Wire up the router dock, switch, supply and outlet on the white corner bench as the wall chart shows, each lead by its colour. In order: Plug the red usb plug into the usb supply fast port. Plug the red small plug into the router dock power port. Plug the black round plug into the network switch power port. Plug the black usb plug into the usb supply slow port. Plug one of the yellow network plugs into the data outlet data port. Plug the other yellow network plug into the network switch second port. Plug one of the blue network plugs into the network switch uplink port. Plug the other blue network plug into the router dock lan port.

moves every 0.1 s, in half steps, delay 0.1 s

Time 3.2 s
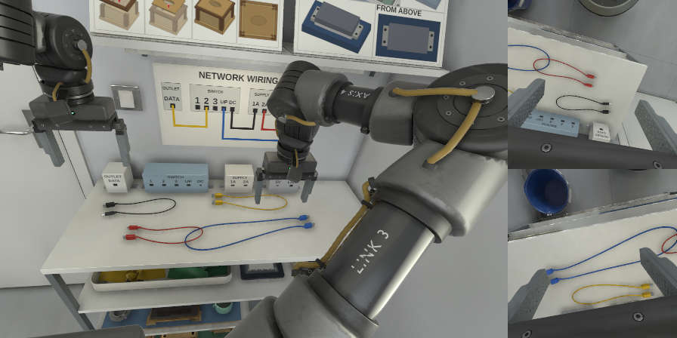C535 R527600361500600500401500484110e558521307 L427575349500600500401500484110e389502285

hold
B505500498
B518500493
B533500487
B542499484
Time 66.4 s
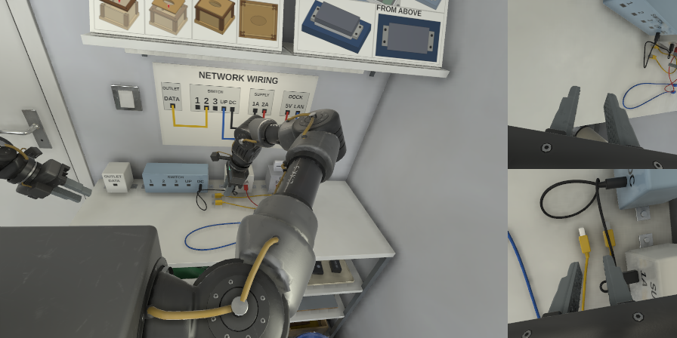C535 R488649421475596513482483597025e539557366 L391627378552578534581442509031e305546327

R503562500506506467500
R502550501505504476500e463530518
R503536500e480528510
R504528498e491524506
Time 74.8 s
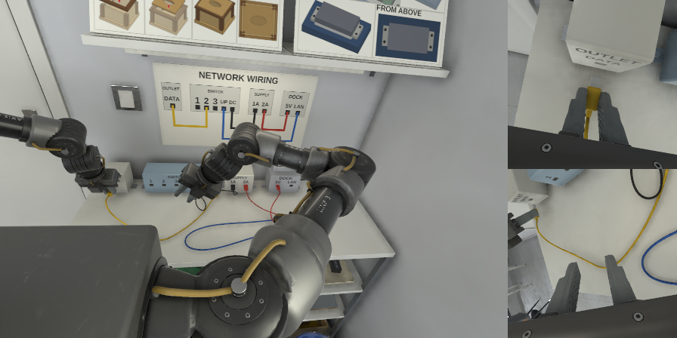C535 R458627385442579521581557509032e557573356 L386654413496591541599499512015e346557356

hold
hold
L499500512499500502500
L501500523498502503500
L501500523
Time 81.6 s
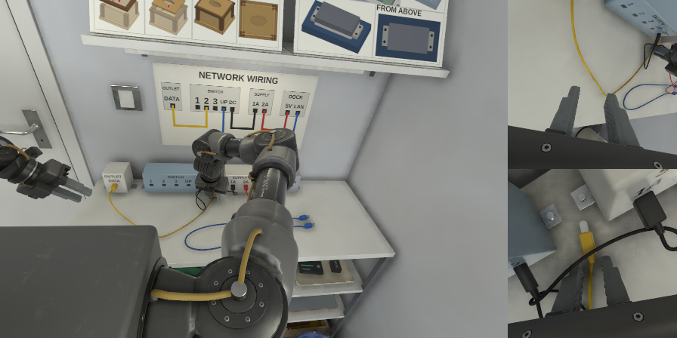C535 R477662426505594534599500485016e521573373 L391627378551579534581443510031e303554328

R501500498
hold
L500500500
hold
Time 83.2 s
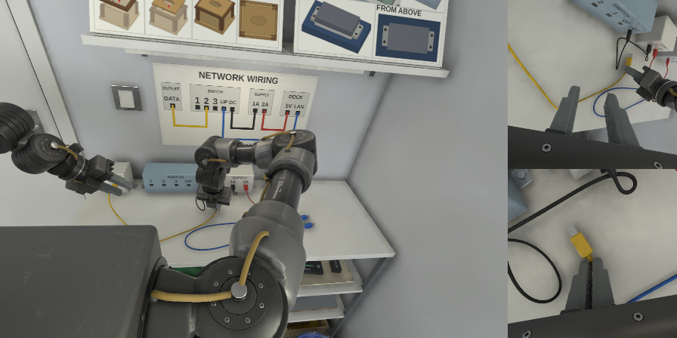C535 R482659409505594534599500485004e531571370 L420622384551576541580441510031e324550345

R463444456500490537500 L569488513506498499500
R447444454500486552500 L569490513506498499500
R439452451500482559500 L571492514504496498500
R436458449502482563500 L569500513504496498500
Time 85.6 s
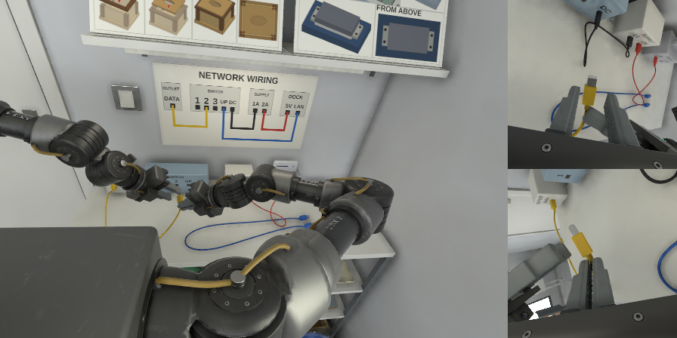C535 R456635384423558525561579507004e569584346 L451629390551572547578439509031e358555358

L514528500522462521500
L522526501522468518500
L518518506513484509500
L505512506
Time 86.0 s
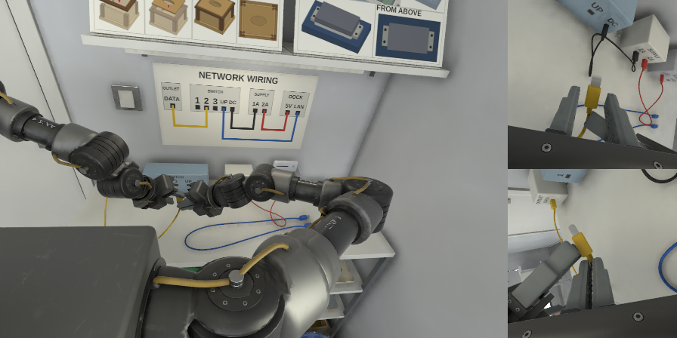C535 R456635384423558525561579507004e568584346 L454633390536571561582445516031e375553358

R493500500
hold
hold
hold
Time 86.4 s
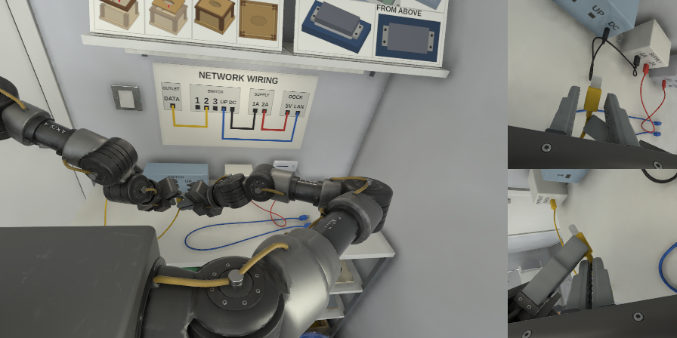C535 R456635384423558525562578507004e568584346 L454634391534570563582445517031e378554359

hold
hold
L497500500500500500469
hold
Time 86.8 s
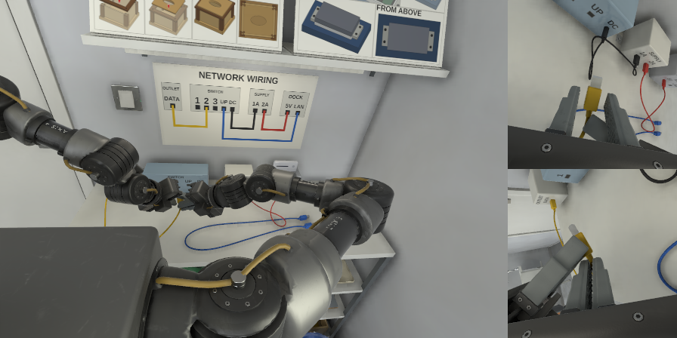C535 R456635384423558525561579507004e569584346 L455634391533570563582445517031e378554359

hold
hold
hold
hold
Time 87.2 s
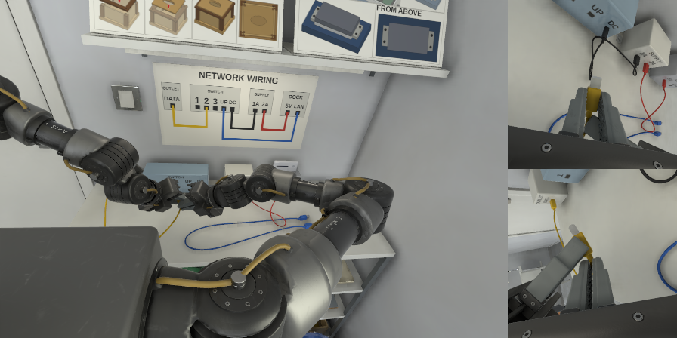C535 R456635384423558525561579507004e569584346 L455634391533570563582445517015e378554359

R500500500500500500528
hold
hold
hold
hold
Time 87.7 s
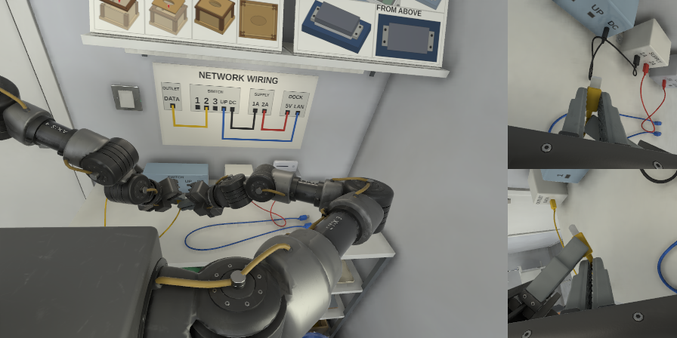C535 R456635384423558525561579507004e569584346 L455634391533570563582445517015e378554359

hold
L501500498
hold
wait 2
R512482497
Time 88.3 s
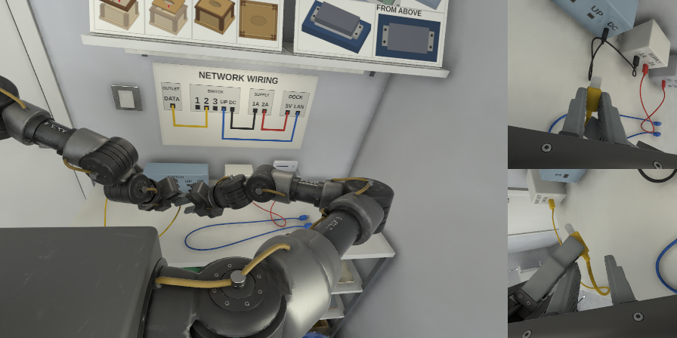C535 R456636383423559525562578507031e569584346 L454634391533570563582445517015e378554358

R533472492 L497504500499500502500
R562466495501508496500 L477516518492504511500
R585474505500518490500 L455526539486506522500
R602490519497530480500 L434534561482508532500e478492499
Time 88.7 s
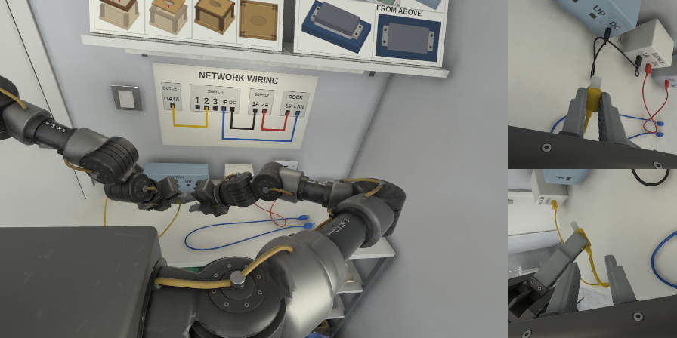C535 R463631382424559526563578506032e573581341 L453635392532572561584448518015e377554359

R614506533493540473500 L422540572480510538500e496492499
R622514539491546469500 L422544575481510540500
R627518539489548467500 L430544570482510539500
R627518539486548468500 L443546562486508537500
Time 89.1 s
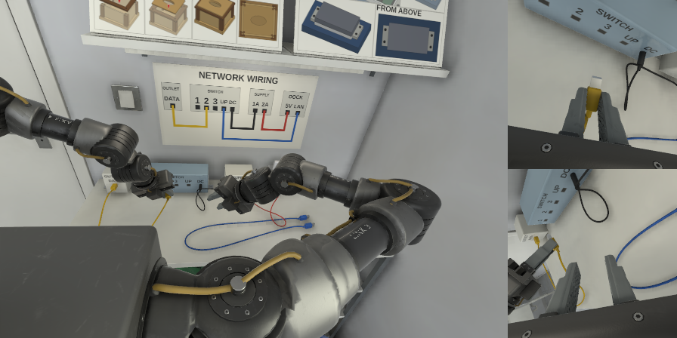C535 R484631388443571540573567487032e580575333 L439643405516585550594472517015e375554359

R630518539484550467500 L455548559488508533500
R629518536482548470500e492468511 L471542543491506526500e550548502
R629516536479550470500 L482532532496504519500e534548500
R629514533478550472500 L491516516497502510500e520530500
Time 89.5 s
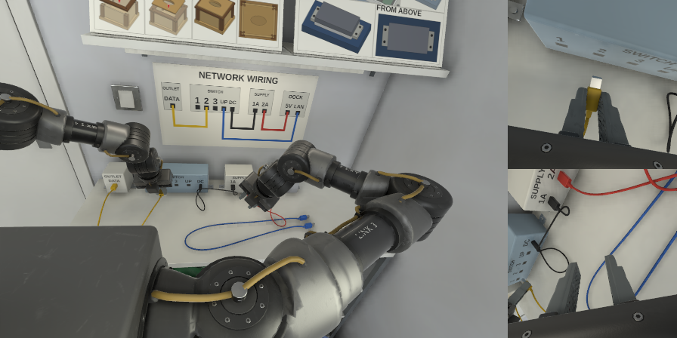C535 R510635395473584546576548456032e581570332 L430652417499591541599495513015e385560359

R625516531475550473500e476474530 L497506505499500504500e507514500
R627516529473550476500e471462533 Le502504501
R625514528472550477500e465452539
R625512528471550479500e456448545
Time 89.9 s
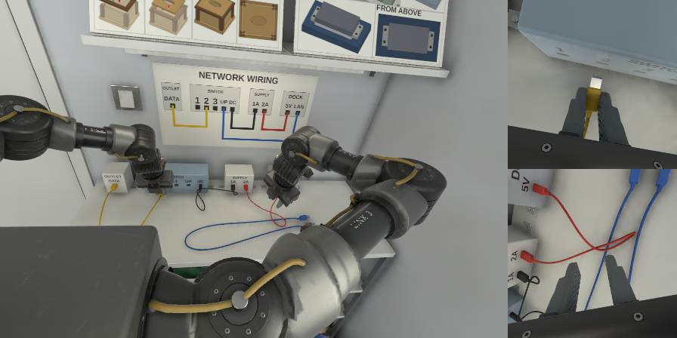C535 R535638402502593536563527427032e577564337 L429654419495592540599500512015e387565359

R621512527472548480500e444454554
R601508523476540485500
R574504516483530490500
R541502508489516495500
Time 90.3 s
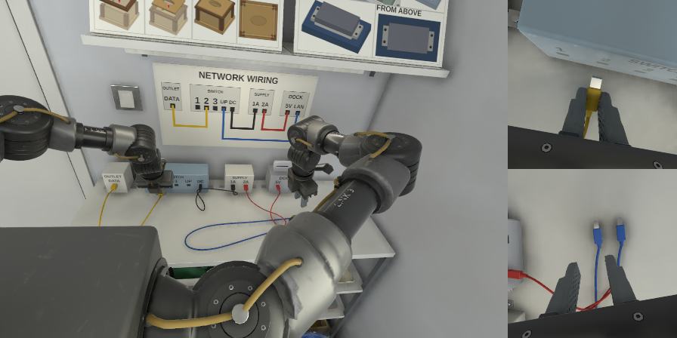C535 R559641408522597512536504407032e567556347 L429655419495592540599500512015e387565359

hold
R501500498500502497500
R498498499
hold
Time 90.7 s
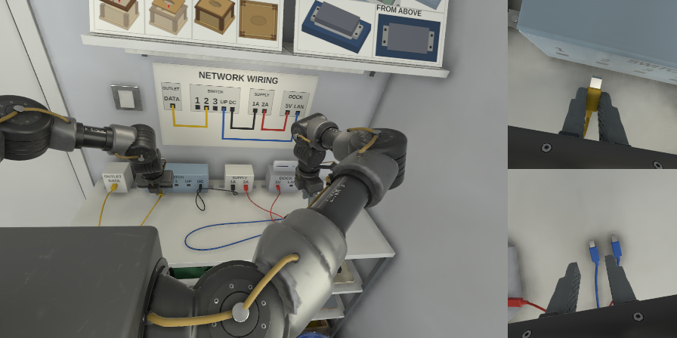C535 R563641408524597508531500405032e565556348 L429654419495592540599500512015e387565359

hold
L501498513488500499500
L501496523478502499500
L503494524483502500500
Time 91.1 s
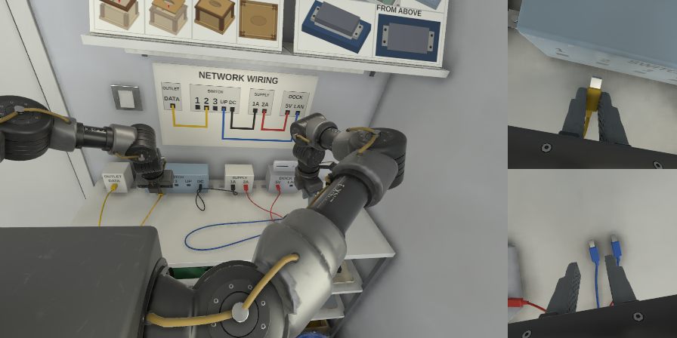C535 R563641408525597508531500405032e565556349 L429654419495592538599500512015e388565359

L500498517
L499498512
L499500509500500500500
L498500506
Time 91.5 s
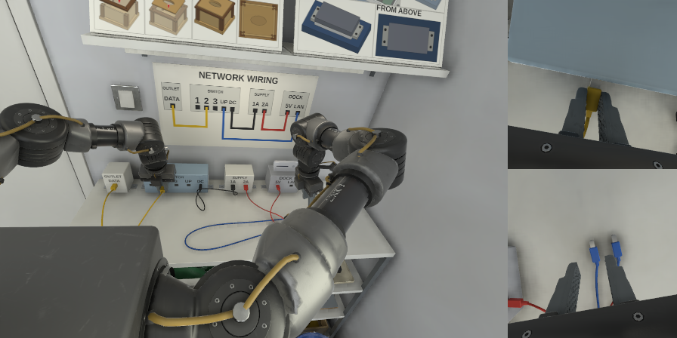C535 R563641408525597508531500405032e565556349 L429654423496595530599501511015e395567358

hold
L499500504
hold
R499500502
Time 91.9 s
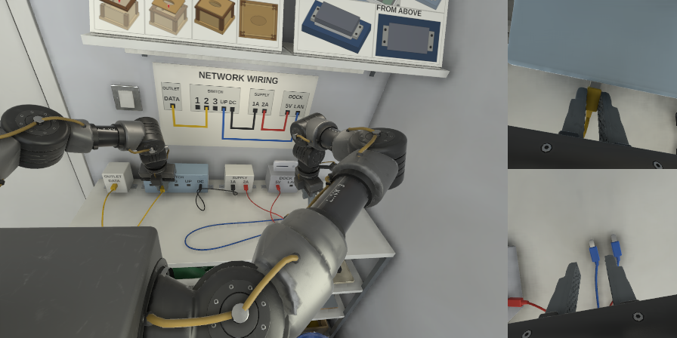C535 R563641408525597508531500405032e565556349 L429654424495595530599501512015e396568357

L498500506
L497500510
L497500515
L497500518
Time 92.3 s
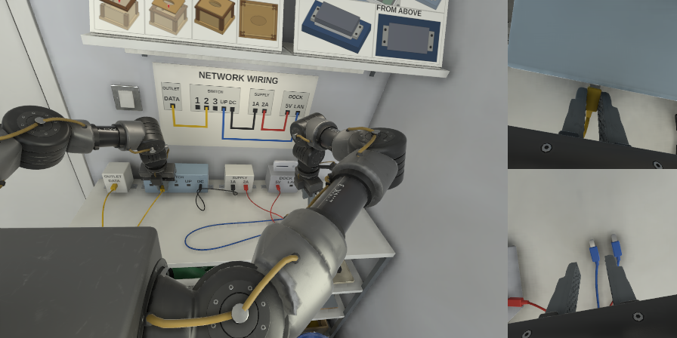C535 R563641408525597508531500405032e565556349 L429654424496595530599501511015e396568357

L497500518
L498500520
L498500520
hold
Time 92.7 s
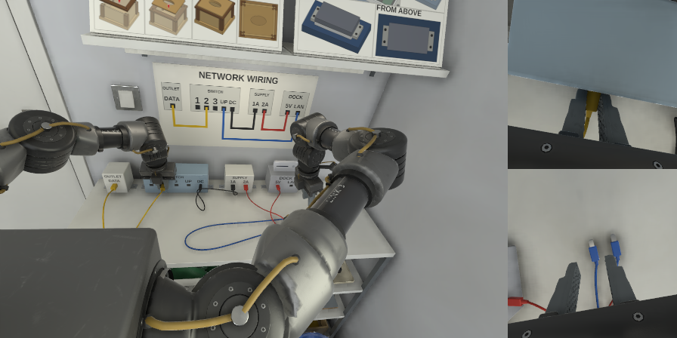C535 R563641408525597508531500405032e565556349 L429654426496596529599501511015e399570356

hold
L500500507503500500500
L500500503
L501500498500500500500
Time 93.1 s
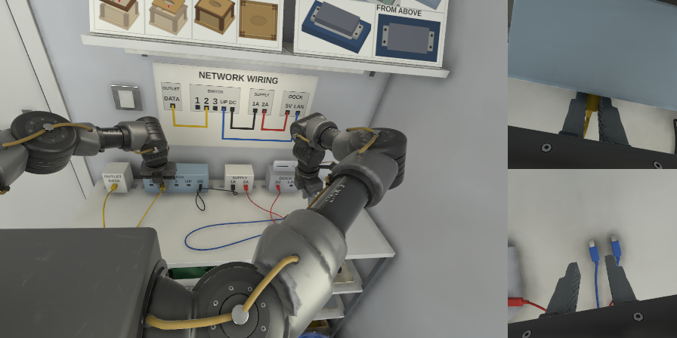C535 R563641408525597508531500405032e565556349 L429654426495596529599501512015e400570356

L501500496
hold
hold
hold
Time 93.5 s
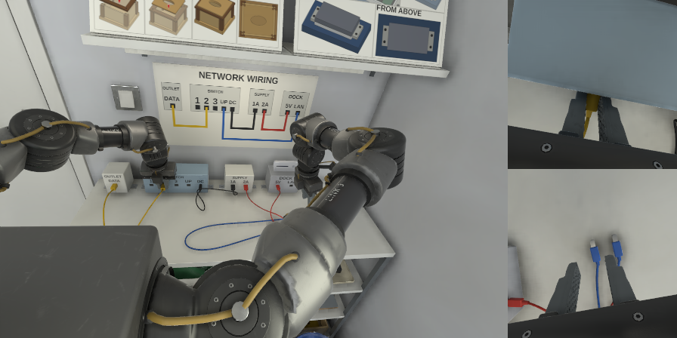C535 R563641408525597508531500405032e565556349 L429654426495595529599501512015e399569357

L501500496498500499516
hold
hold
hold
hold
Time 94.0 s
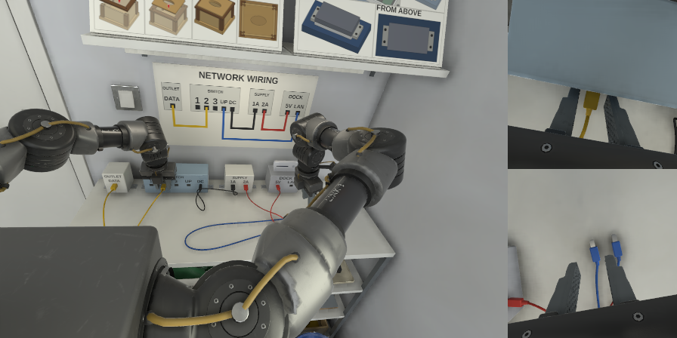C535 R563641408525597508531500405032e565556349 L429654425496596529599501512031e398569357

hold
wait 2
R501530498500498500500 L502482494
R503560500 L499464487
R504574501500498500500 L490450473501500496500
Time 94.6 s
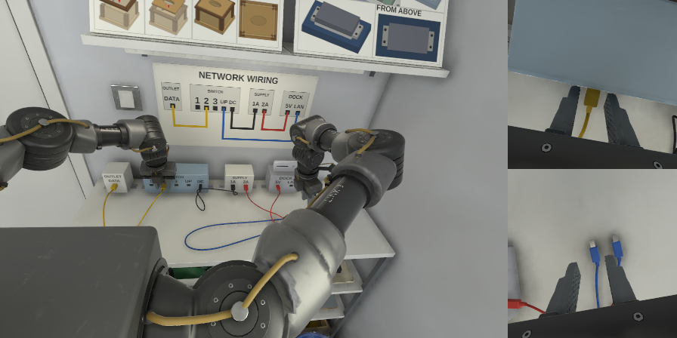C535 R563644408525597508532500405032e565557349 L429652425496596529599501512031e398568357

R503568502500498500500 L477448456501500488500
R500556500 L458452443500500480500
R498544499 L443460432500500473500
R498534499 L436466425501502471500
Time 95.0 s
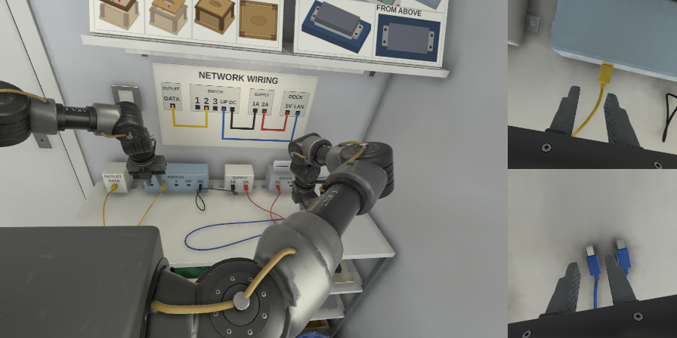C535 R564658409525597508533499405032e564565351 L424642416504595529599492512031e379558359

R501526498 L435468422502502470500e327480474
R500514500 L435470422501500468500
L435470422501500468500
R500500500 L434472421501500468500
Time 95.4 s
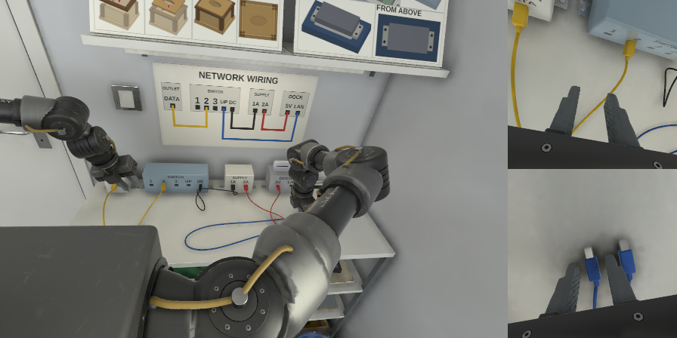C535 R564662409525597508533500405032e564568351 L411636401523592531595472511031e346553355

L433470422502500467500
L433470422502500467500
L436470425502502470500
L447476437500502476500
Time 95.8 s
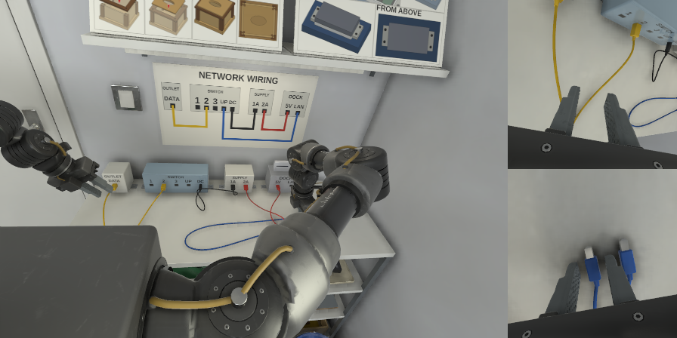C535 R563662409525597508533500405032e564568351 L398630386542584533587452510031e317557341

L461482452501502481500
L479490475501500488500
hold
hold
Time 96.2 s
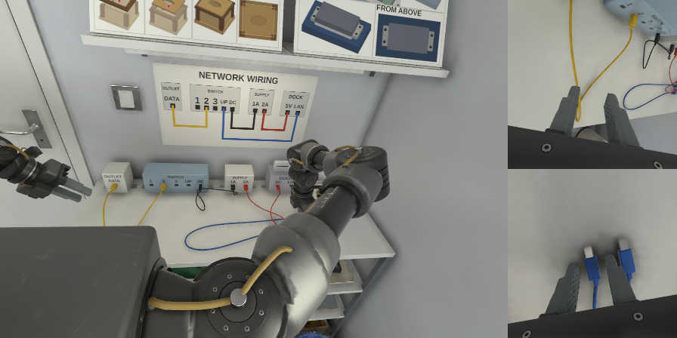C535 R563662408525597508533500405032e564568351 L391626378552578534581442509031e301561327

L500502500
hold
hold
hold
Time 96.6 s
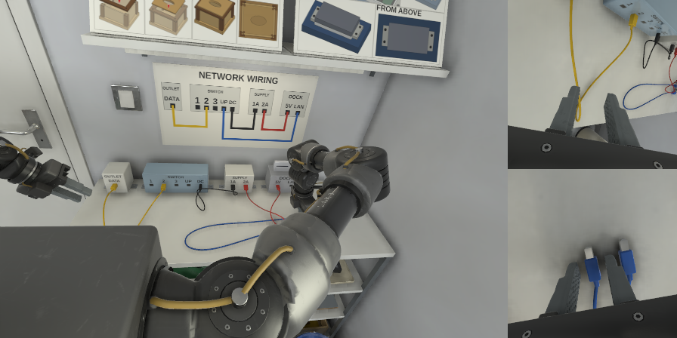C535 R564662409525597508533500405032e564568351 L391627378552579534581442509031e301561327

R498498499
L498500499
hold
hold
L500500500
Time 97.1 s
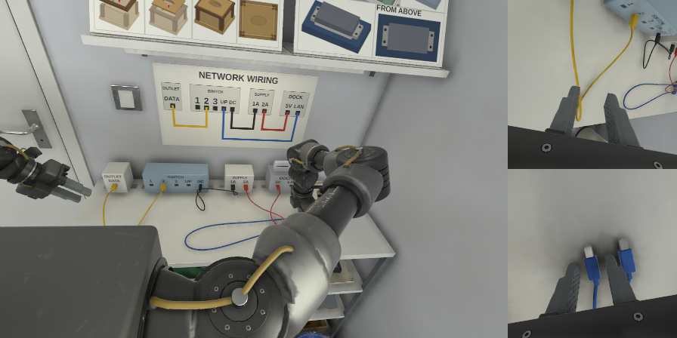C535 R563662408525597508533500405032e564568351 L391627378552579534581442509031e300561327

hold
R500500500500498500469
hold
R501500498
hold
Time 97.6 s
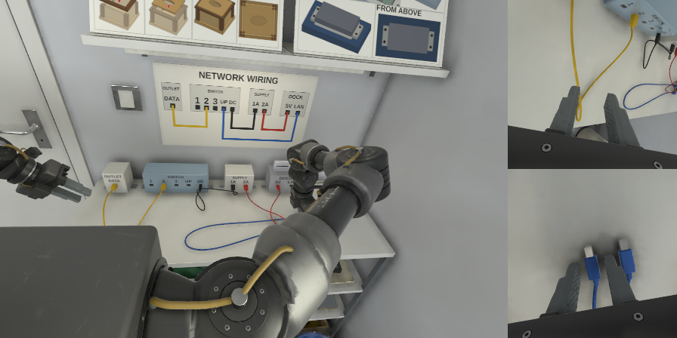C535 R563662408524597509533500406023e564568351 L391627378552579534581442509031e301561327

hold
R500500500
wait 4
R500502500
hold
hold
R500480500 L517504500499502492496
R498458496502498501500 L535506503500502483500e502520504
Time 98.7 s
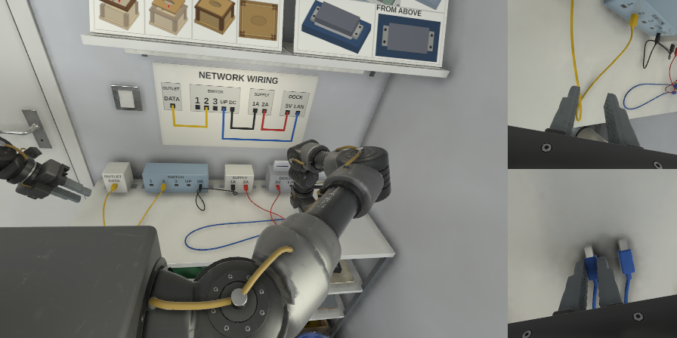C535 R563662408525597509533500406013e564568351 L391627378552578534581442509031e301561327

R484440478513490507500e547464452 L549508503500504473500
R465438456522480514500e576464414 L555508502501504471500
R450440432531468522500e599484379 L560508499502504467500
R437448423535462527500 L562508500502504467500
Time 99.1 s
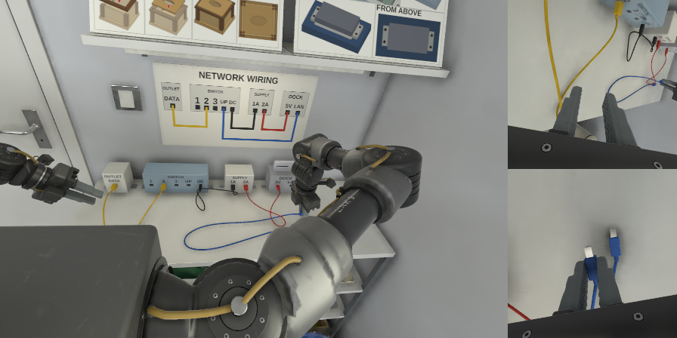C535 R558649401515596524544515412013e577562336 L403629379568566532568427507027e301570328

R417454431538458532500 L559506503502504467500
R398462447539456535500 L558508505502504467500
R379472470538454540500 L557510506502504467500
R368480489534454542500 L556510504502504467500
